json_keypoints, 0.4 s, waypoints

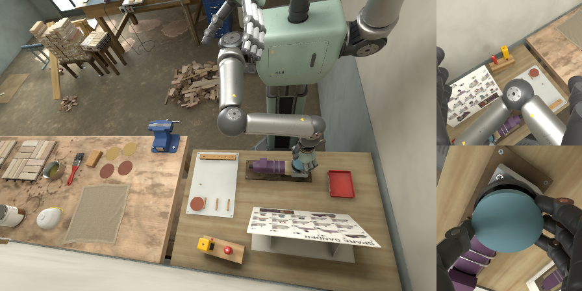R 382 50 115, -1 -1 -100, 81 58 -1, 67, tips 0 -45 145, 23 34 146, 0 40 147, -23 33 146. L 388 -187 774, 69 -39 -61, -58 -80 -15, 126, tips 0 76 145, 23 -74 147, 0 -74 147, -23 -74 147. Base. Camera 824 -91 1087, -46 -24 -85, -12 97 -21
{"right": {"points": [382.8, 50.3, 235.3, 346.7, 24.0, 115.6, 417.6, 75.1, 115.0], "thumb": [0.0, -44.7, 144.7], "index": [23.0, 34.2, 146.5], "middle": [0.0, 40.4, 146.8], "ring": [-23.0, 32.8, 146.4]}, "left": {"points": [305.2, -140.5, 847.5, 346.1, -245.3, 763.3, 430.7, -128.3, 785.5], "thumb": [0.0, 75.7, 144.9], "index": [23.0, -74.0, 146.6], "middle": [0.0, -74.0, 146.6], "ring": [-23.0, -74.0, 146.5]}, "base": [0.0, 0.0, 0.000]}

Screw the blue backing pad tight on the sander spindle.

{"right": {"points": [383.0, 50.5, 235.2, 341.3, 20.0, 115.7, 422.9, 79.4, 114.7], "thumb": [0.0, -53.9, 144.7], "index": [23.0, 44.0, 146.6], "middle": [0.0, 48.2, 146.8], "ring": [-23.0, 43.9, 146.7]}, "left": {"points": [305.1, -140.2, 847.7, 346.0, -244.9, 763.4, 430.6, -127.9, 785.7]}, "base": [0.1, 0.0, 0.000]}
